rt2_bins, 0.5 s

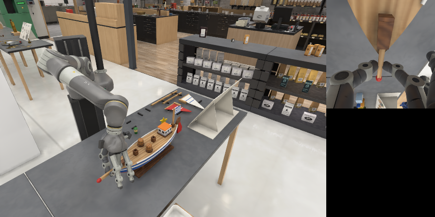R 781 -84 124, 18 -29 -94, 94 32 9, 6, tips 0 -16 175, 30 102 173, 0 13 178, -30 102 173. Base. Camera 1353 -191 776, -71 46 -53, 54 84 1

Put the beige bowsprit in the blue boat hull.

0 123 142 128 128 128 128 255 128 128 128 128 128 128 128 128 128 128 128 128 128 128 128
